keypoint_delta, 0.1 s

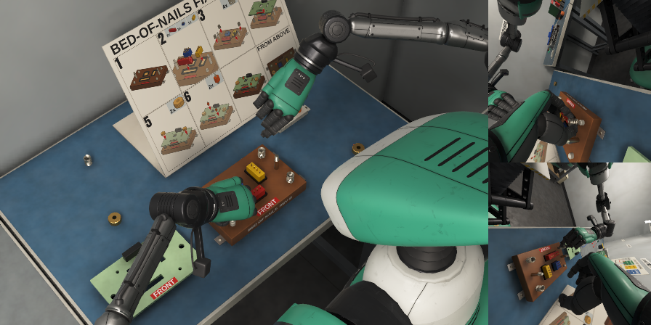R 37 1014 866, -43 89 14, -38 -4 -92, 21, tips 15 22 124, 15 73 125, 6 43 74, -10 40 66, -21 39 59. L -37 1094 708, -9 89 44, -96 3 -27, 3, tips 15 -35 124, 16 -61 125, 7 -45 63, -10 -43 55, -22 -42 51. Camera 1156, -1 80 61, 100 1 0

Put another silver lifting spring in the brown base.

R500500500t500500500i500499500m500500500r500501499l500500499 L499500500506501501497502499t501489497i502511497m500501501r500501500l501501500
